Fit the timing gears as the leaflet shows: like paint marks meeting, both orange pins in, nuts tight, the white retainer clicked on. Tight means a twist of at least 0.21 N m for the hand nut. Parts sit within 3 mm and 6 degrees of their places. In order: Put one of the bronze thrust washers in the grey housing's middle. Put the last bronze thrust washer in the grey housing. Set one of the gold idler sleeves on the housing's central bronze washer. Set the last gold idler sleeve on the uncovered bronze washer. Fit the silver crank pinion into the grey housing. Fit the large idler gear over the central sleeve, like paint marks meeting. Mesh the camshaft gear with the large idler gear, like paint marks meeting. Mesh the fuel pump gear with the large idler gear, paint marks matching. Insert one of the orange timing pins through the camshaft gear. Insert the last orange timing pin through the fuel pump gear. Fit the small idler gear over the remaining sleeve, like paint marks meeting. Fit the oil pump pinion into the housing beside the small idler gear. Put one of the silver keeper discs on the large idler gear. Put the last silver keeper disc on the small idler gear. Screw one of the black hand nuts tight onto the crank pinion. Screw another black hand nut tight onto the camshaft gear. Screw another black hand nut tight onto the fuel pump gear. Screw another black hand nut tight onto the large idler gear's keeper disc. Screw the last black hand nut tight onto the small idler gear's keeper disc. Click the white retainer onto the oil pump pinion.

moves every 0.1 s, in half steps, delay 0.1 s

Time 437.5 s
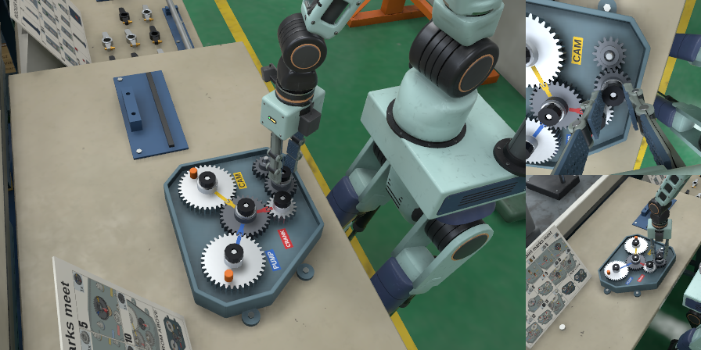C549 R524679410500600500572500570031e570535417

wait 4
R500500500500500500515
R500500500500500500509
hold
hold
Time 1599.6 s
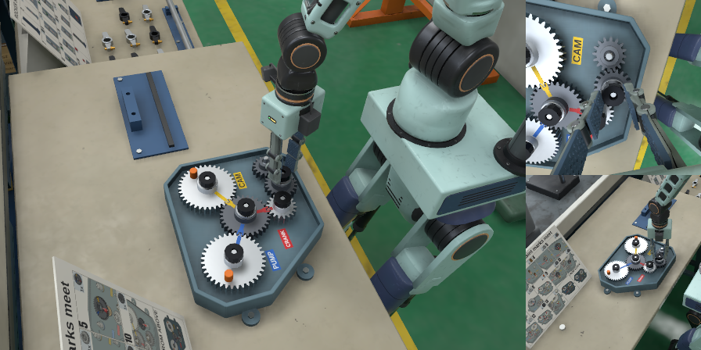C549 R524679410500600500572500570032e570535416

hold
hold
hold
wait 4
R500500500500500500515
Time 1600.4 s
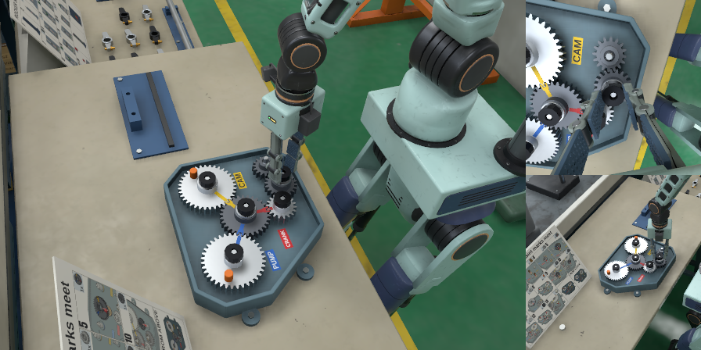C549 R524679410500600500572500570031e570535416

R500500500500500500509
hold
hold
hold
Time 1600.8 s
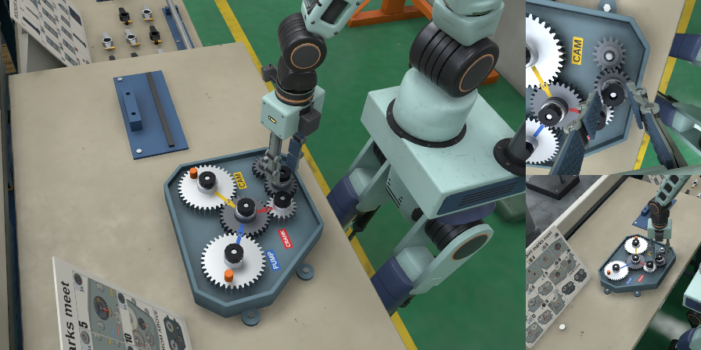C549 R524679410500600500572500570041e570535416

hold
hold
hold
R500500500500500500478
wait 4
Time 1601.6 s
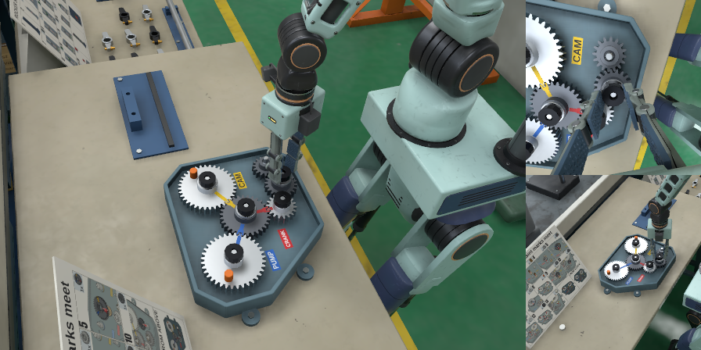C549 R524679410500600500572500570032e570535416

hold
hold
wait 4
R500500500500500500514
R500500500500500500509
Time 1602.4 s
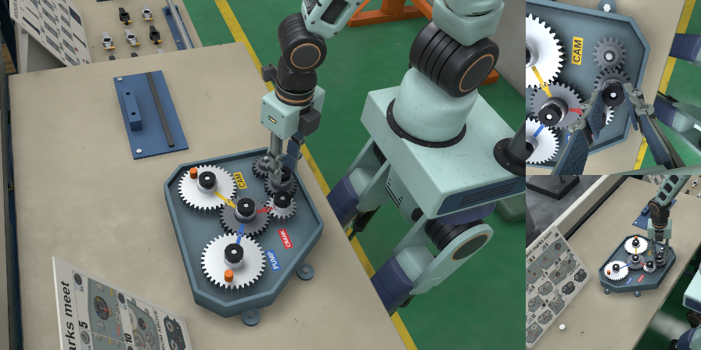C549 R524679410500600500572500570031e570535416

hold
hold
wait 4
R500500500500500500478
hold
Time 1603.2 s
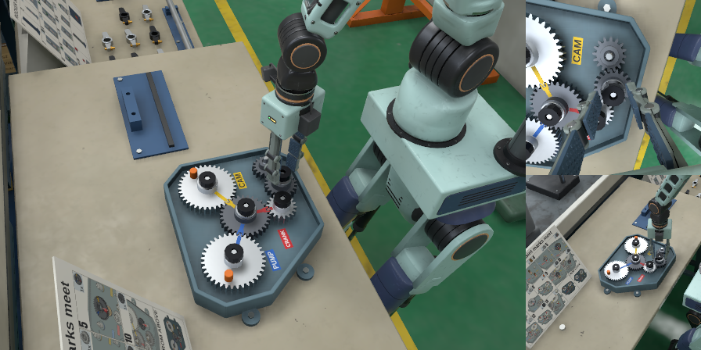C549 R524679410500600500572500570041e570535416

hold
hold
hold
hold
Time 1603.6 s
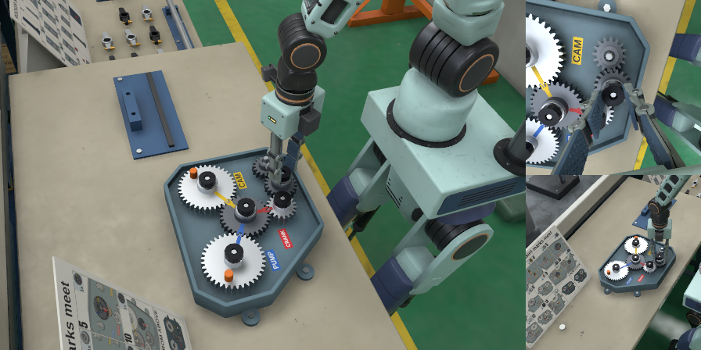C549 R524679410500600500572500570032e570535416

hold
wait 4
R500500500500500500514
R500500500500500500509
hold
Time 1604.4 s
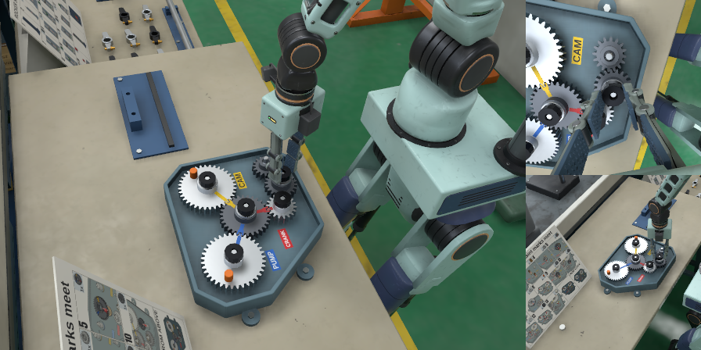C549 R524679410500600500572500570034e570535416

hold
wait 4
R500500500500500500478
hold
hold
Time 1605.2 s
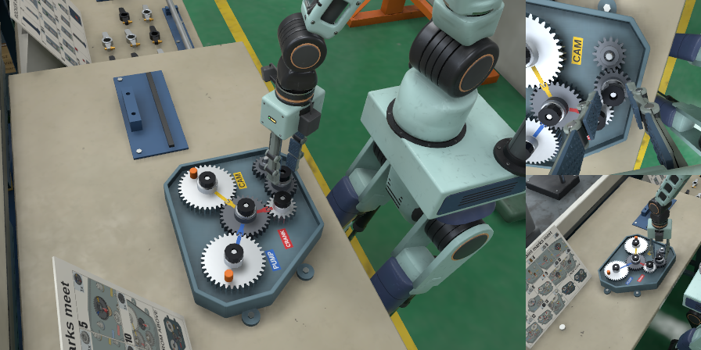C549 R524679410500600500572500570040e570535416

hold
hold
hold
hold
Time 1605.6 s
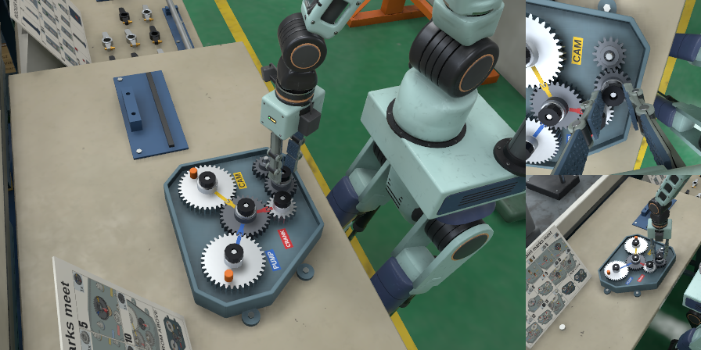C549 R524679410500600500572500570031e570535416

hold
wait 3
R500500500500500500515
R500500500500500500509
hold
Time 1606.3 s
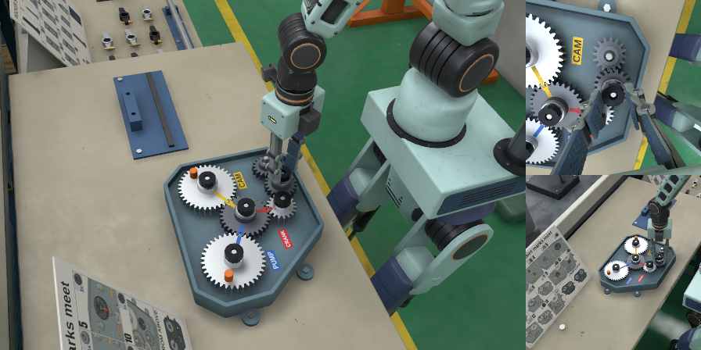C549 R524679410500600500572500570038e570535416

hold
hold
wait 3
R500500500500500500478
hold
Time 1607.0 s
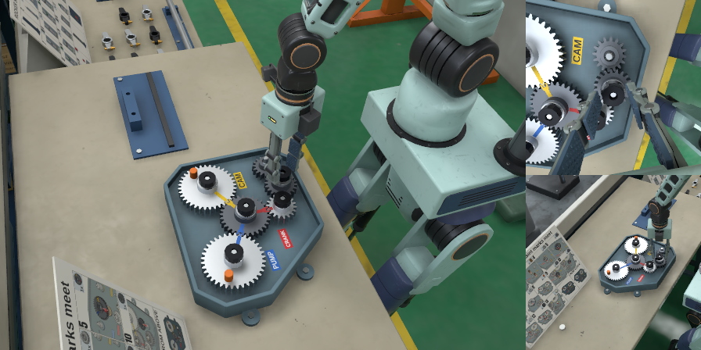C549 R524679410500600500572500570040e570535416

hold
hold
hold
hold
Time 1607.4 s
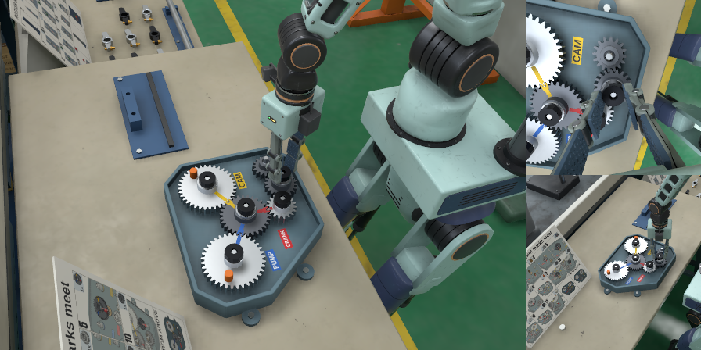C549 R524679410500600500572500570031e570535416

hold
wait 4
R500500500500500500514
R500500500500500500509
hold
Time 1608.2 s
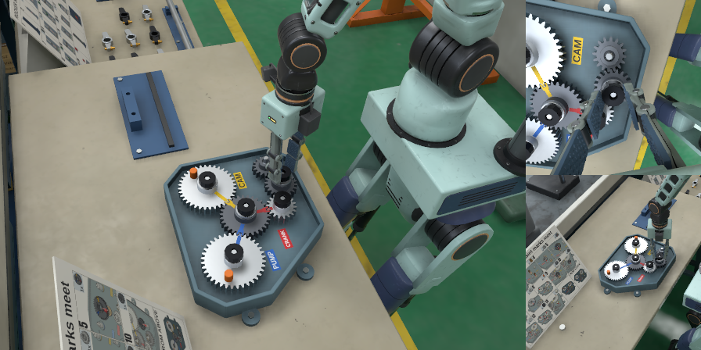C549 R524679410500600500572500570037e570535416

hold
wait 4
R500500500500500500478
hold
hold
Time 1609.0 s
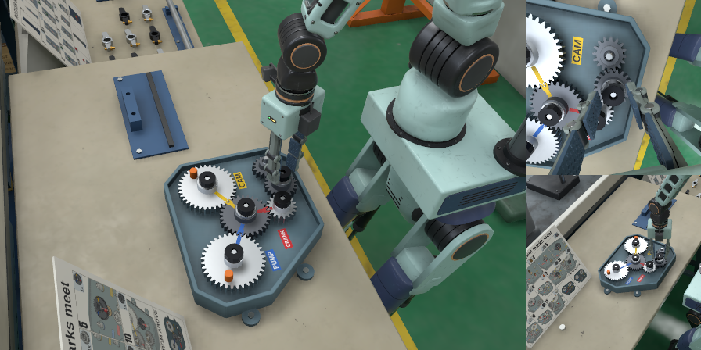C549 R524679410500600500572500570040e570535416

hold
hold
hold
hold
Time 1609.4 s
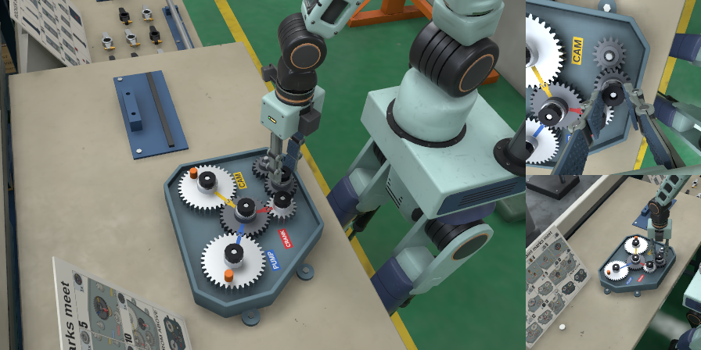C549 R524679410500600500572500570031e570535416

hold
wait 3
R500500500500500500514
R500500500500500500509
hold
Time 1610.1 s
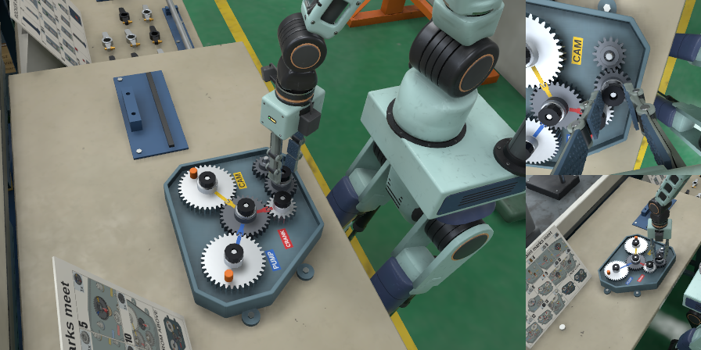C549 R524679410500600500572500570037e570535416

hold
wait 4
R500500500500500500478
hold
hold
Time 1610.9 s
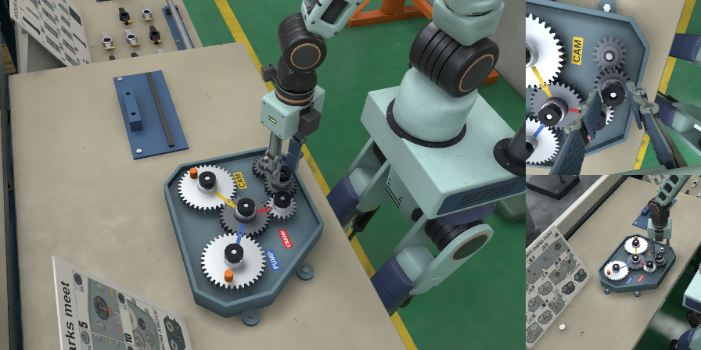C549 R524679410500600500572500570036e570535416

hold
hold
hold
hold
